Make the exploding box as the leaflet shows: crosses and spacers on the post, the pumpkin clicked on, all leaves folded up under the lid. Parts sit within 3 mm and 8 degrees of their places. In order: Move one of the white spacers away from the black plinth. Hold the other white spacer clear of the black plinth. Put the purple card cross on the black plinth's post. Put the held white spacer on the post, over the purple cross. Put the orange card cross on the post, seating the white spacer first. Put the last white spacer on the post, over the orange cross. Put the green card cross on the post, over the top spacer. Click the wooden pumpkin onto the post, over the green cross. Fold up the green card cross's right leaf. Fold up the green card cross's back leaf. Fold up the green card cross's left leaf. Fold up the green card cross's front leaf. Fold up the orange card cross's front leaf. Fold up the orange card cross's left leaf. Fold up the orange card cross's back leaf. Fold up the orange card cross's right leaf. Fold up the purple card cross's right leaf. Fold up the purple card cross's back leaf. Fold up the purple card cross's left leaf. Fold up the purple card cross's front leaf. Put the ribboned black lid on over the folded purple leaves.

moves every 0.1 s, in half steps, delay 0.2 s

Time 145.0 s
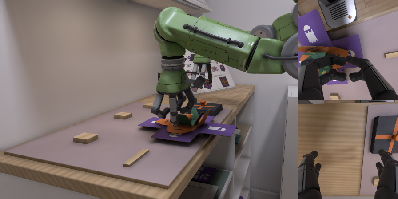C511 R557544559500600500456500410126t519418642i518581642m482581642r482419642e601497498 L514554433506599515427515434000t500500647i518489609m482489608r482511608e576507386

L504516502
L504504505
L505500506
L506498508
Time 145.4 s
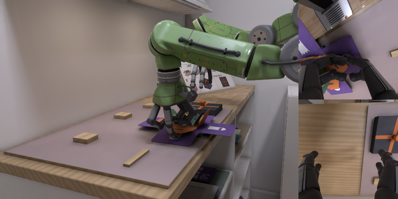C511 R557543559500600500456500410126t519418642i518581642m482581642r482419642e601497497 L514560433508599515418515445000t500500647i518489609m482489608r482511608e576509387

L505488506
L502478503
L504466505t499498500
L507460510
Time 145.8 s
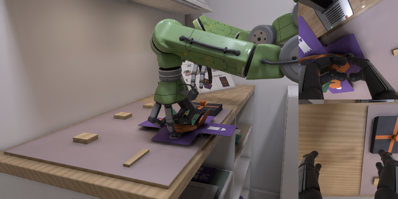C511 R557543559500600500456500410126t519418642i518581642m482581642r482419642e601497497 L514558434508599515418515444000t501501647i518489609m482489608r482511608e575509387

L512458516494500502500
L516460525488500507500t500497499
L522470539486500508500
L526482548486500505500t500498499
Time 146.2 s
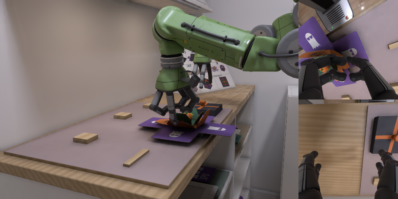C511 R557543559500600500456500410126t519418642i518581642m482581642r482419642e601497497 L516550437506599512418512444000t500501648i518489609m482489608r482511608e574506387

L526492551486500505500t500499499
L523502548489500506500t500499499
L521508542494500505500
L518508531t500500499
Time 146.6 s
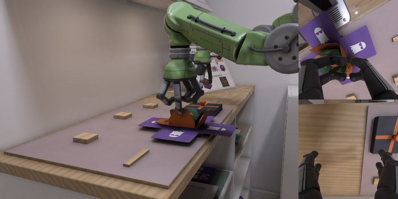C511 R557544559500600500456500410126t519418642i518581642m482581642r482419642e601497497 L521547447501600501418502443000t500499647i518489609m482489608r482511608e571504390

L512506516
L505502506502500499500
hold
L500498497
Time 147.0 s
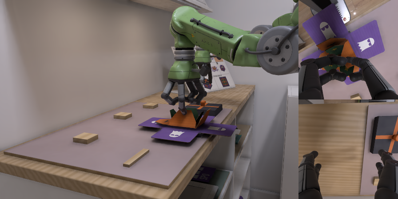C511 R557544559500600500456500410126t519418642i518581642m482581642r482419642e601497497 L523549452500600499418499443000t500500646i518489609m482489608r482511608e569505393

L499496498502504499500
L491482504503532498500
L481470512506562495500
L465474524507576492500t500500501
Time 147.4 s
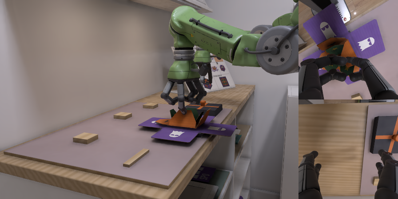C511 R557544559500600500456500410126t519418642i518581642m482581642r482419642e601497497 L523548453501600500416501446000t500499646i518489609m482489608r482511608e569505394

L454486535504578492500
L443500543504578492500
L438514544504578492500
L440528543504578492500
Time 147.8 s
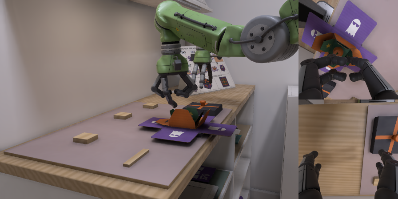C511 R557543559500600500456500410126t519418642i518581642m482581642r482419642e601497497 L515544459507600502400507498000t500500647i518489609m482489608r482511608e562499400

L447536540502580493500
L460546530501578492500
L474552519500574493500
L488546507500546497500
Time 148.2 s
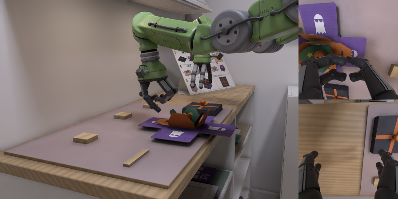C511 R557544559500600500456500410126t519418642i518581642m482581642r482419642e602497497 L503551468514599496417514553000t500499647i518489609m482489608r482511608e549494413

L500532500
L505518496502502503500
L508508494
L510502493t500501500
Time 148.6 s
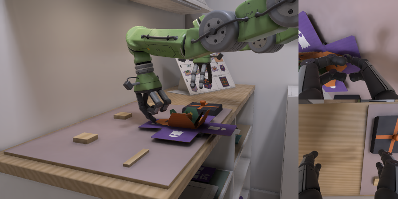C511 R557544559500600500456500410126t519418642i518581642m482581642r482419642e602497497 L501559470516598492435517574000t500499647i518489609m482489608r482511608e544494419

L511498492500500500500
L508490494
L506478495
L506466495
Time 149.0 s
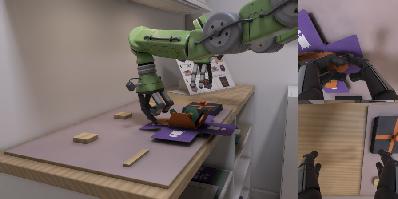C511 R557544559500600500456500410126t519418642i518581642m482581642r482419642e602497497 L502559469515599492435516574000t500501647i518489609m482489608r482511608e546495417

L512460493t500498499
L520458490503500508500
L528462484507500512500t500497499
L540470477508500514500
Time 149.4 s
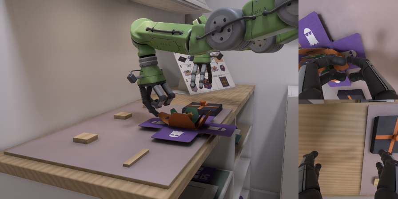C511 R557544559500600500456500410126t519418642i518581642m482581642r482419642e602497497 L504552468514599493435515574000t500501647i518489609m482489608r482511608e547493416

L548482474505500514500
L551494474504500512500t500498499
Re498502501 L549504475504500509500e547498452
L543508477504500505500e537498459
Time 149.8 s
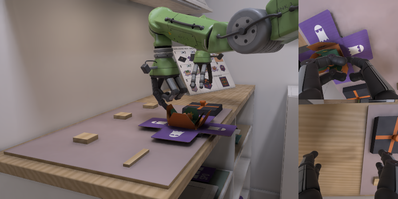C511 R557543559500600500456500410126t519418642i518581642m482581642r482419642e602497497 L512547464503600498434504575000t500500647i518489609m482489608r482511608e557495407

L536510481501500502500e526502471
L520508487
L508502494t500499500
Lt499500500
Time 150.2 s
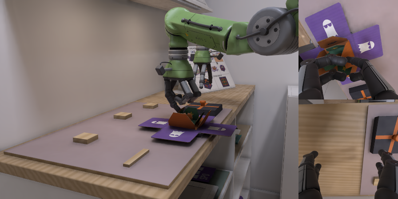C511 R557544559500600500456500410126t519418642i518581642m482581642r482419642e601498498 L520549460500600500434500575000t500499646i518489609m482489608r482511608e565495399

Lt499500500
Lt500500499
L503496500500504500500
L508482507498530497500t501500500
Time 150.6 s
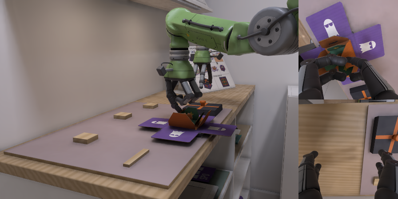C511 R557544559500600500456500410126t519418642i518581642m482581642r482419642e601497498 L520549460500600500434500575000t500500647i518489609m482489608r482511608e566496398

L516470518494558495500e488484524
L528472534492570496500e487488535
L536486548492572496500e487490542
Re500500500 L545502556492572496500e491488547
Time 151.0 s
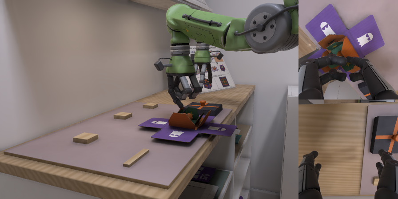C511 R557543559500600500456500410126t519418642i518581642m482581642r482419642e601498498 L523545463501600497457504590000t501500647i518489609m482489608r482511608e565493400

L549514561492572496500
L547526559492574499500
L543538553492574499500
L535548539493572500500
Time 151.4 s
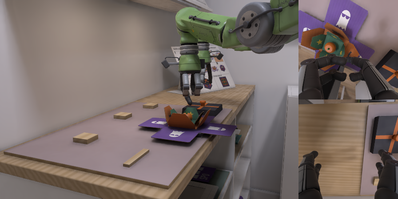C511 R557544559500600500456500410126t519418642i518581642m482581642r482419642e601498497 L532546475500599489508511599000t501500647i518489609m482489608r482511608e563491410

L524552525494568502500
L512546509497542502500
L502532499501516502500
L498518494
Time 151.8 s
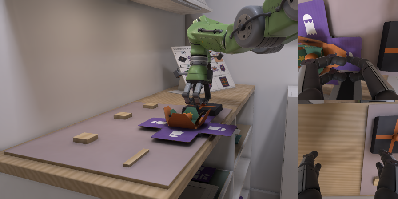C511 R557544559500600500456500410126t519418642i518581642m482581642r482419642e601498497 L538557483493598483555518582000t501500647i518489609m482489608r482511608e564492418

L497508490
L496502488t499500500
L496498488
L497488490
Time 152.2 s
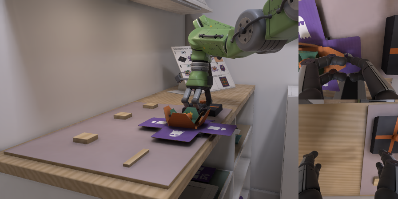C511 R557544559500600500456500410126t519418642i518581642m482581642r482419642e601498497 L538560482492598485557517580000t501500647i518489609m482489608r482511608e565494418

L497478492
L497466492
L496460488
L493458480506500495500
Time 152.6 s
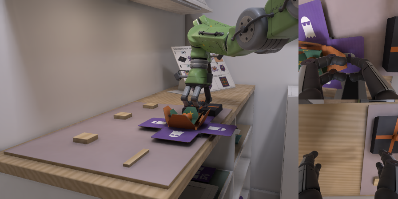C511 R557544559500600500456500410126t519418642i518581642m482581642r482419642e601498498 L537557481492599485557517580000t500501647i518489609m482489608r482511608e565493416

L488460471512500493500t501499500
L481470459515500494500
Re500492500 L478482451512500493500e505516451
L476494448512500493500e507526452
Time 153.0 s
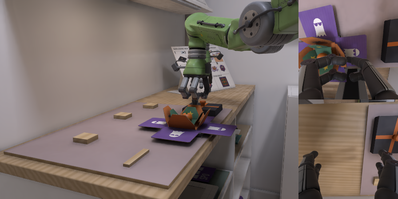C511 R557544559500600500456500410126t519418642i518581642m482581642r482419642e601498498 L535549476495599491558510581000t500500647i518489609m482489608r482511608e565491411

L477502450511500494500e507524457
L481508454e508516467
L485510464502500499500t500499499
L492506479
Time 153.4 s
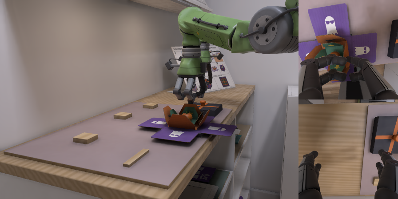C511 R557543559500600500456500410126t519418642i518581642m482581642r482419642e601497497 L530548466499600500558500582000t501500647i518489609m482489608r482511608e567495400

hold
hold
L500500497t499498500
L500496500
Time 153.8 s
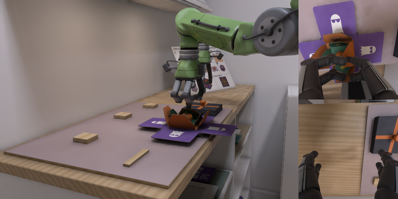C511 R557544559500600500456500410126t519418642i518581642m482581642r482419642e601497498 L528549463500600501558500581000t501500647i518489609m482489608r482511608e568496397

L509482516498500501500
L521468537495500504500
L534476565494500502500t500500499
L544496585494500502500t500501500
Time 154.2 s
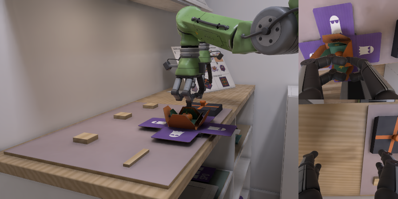C511 R557543559500600500456500410126t519418642i518581642m482581642r482419642e601497498 L529546465499600500558501582000t500499647i518489609m482489608r482511608e567495398

L548520594496500501500
L547540592497500502500
L538558574497500502500
L529568551497500502500
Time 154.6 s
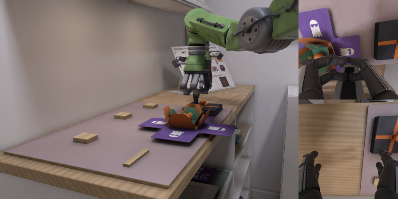C511 R557544559500600500456500410126t519418642i518581642m482581642r482419642e601497497 L538548483498600494558506581000t500499647i518489609m482489608r482511608e565493412

L517558522
L507538502
L500518493
L497508490
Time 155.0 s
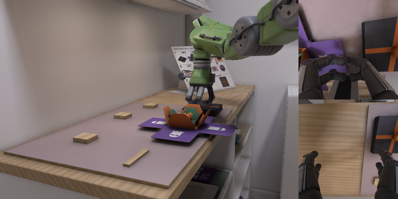C511 R557544559500600500456500410126t519418642i518581642m482581642r482419642e602497497 L543560493496599491558510581000t500500647i518489609m482489608r482511608e564497423

L494502489
L494498489
L497484490t501500500
L498466491
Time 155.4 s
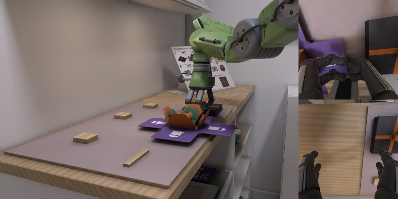C511 R557544559500600500456500410126t519418642i518581642m482581642r482419642e601497497 L542561491496600492558509581000t500500647i518489609m482489608r482511608e564498422

L497450490
L494442482
L487438472504500499500t500499499
L481440459506500498500
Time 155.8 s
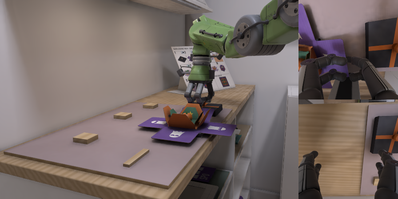C511 R557544559500600500456500410126t519418642i518581642m482581642r482419642e601497497 L541554490496600493558508581000t500501647i518489609m482489608r482511608e564496420

L471452439506500495500
L465466424505500496500
L463486418505500496500
L464504422503500498500
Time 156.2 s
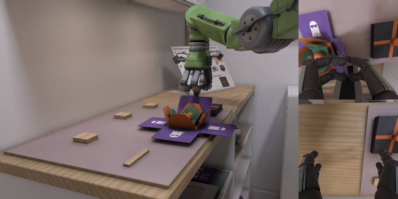C511 R557544559500600500456500410126t519418642i518581642m482581642r482419642e601497497 L536543480498600498558503582000t500500647i518489609m482489608r482511608e565493412

L469514436502500499500t499499500
L479514453
L490510473
L497504490
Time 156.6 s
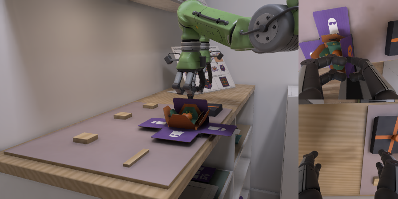C511 R557543559500600500456500410126t519418642i518581642m482581642r482419642e601497498 L529543465500600501558499582000t500500647i518489609m482489608r482511608e567494400

hold
hold
L486480501497470500500t501499500
L468464507497440500500
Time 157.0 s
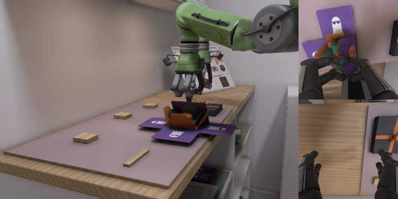C511 R557544559500600500456500410126t519418642i518581642m482581642r482419642e601497498 L528544464500600500558500582000t500500647i518489609m482489608r482511608e567494398

L442468516496426501500
L422488523494426499500
L405506527494428499500
L399522529497428500500t500501500
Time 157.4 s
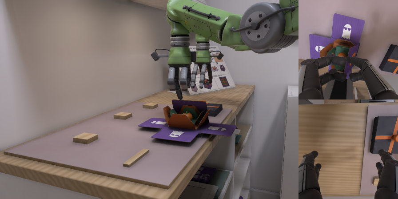C511 R557543559500600500456500410126t519418642i518581642m482581642r482419642e601497498 L520539466500600497520502598000t500499647i518489609m482489608r482511608e563492403

L402540526497428500500
L412556523497428500500
L435572517499428498500
L457582510500432500500
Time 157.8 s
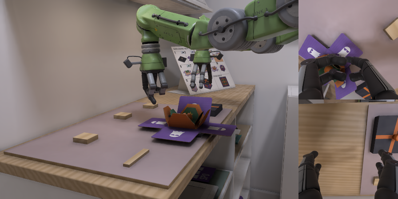C511 R557544559500600500456500410126t519418642i518581642m482581642r482419642e602497497 L499546472505600494467507594000t500500647i518489609m482489608r482511608e548493417

L480566503501456502500
L496542498
L505520496
L511508494
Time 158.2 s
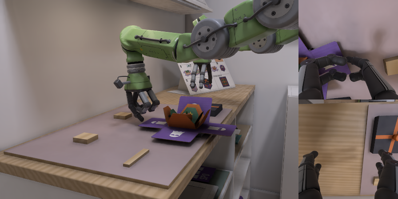C511 R557544559500600500456500410126t519418642i518581642m482581642r482419642e602497497 L490560475508600495434509574000t500500647i518489609m482489608r482511608e540498422

L512500493
L510496493
L506484495
L506468495
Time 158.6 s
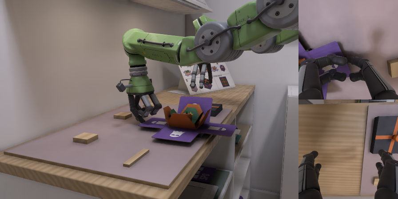C511 R557544559500600500456500410126t519418642i518581642m482581642r482419642e602497497 L492561474507600496434508575000t500500647i518489609m482489608r482511608e541500421

L510450493t500498499
L517440490
L528438484501500502500
L540442480502500506500
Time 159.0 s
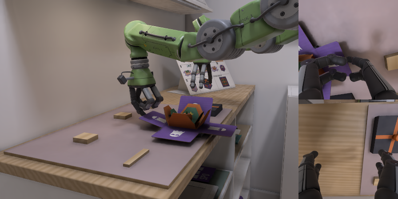C511 R557544559500600500456500410126t519418642i518581642m482581642r482419642e602497497 L494554473507600496434508575000t500501647i518489609m482489608r482511608e543498420

L560452470503500508500t499498499
L575466461502500506500
L580488457501500504500
L577504459501500504500t500500501
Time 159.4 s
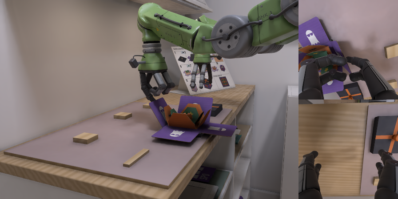C511 R557544559500600500456500410126t519418642i518581642m482581642r482419642e602497497 L503543468502600499433502575000t500500647i518489609m482489608r482511608e550497414

L563514467t500502501
L545516476
L525510486t500499499
Lt501497499
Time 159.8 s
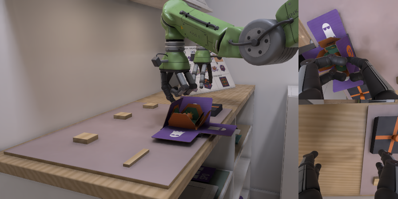C511 R557543559500600500456500410126t519418642i518581642m482581642r482419642e601497498 L518543461499600500433499575000t500501648i518489609m482489608r482511608e562501402

Lt501496498
L502500499
hold
L501496494500494500500
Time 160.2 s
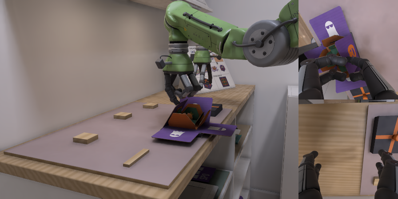C511 R557544559500600500456500410126t519418642i518581642m482581642r482419642e601497498 L520544460500600500433500575000t500500647i518489609m482489608r482511608e564501400

L497480482500468497500
L491466464500440497500t500499500e502480489
L484472439499424496500
L479488418501420494500
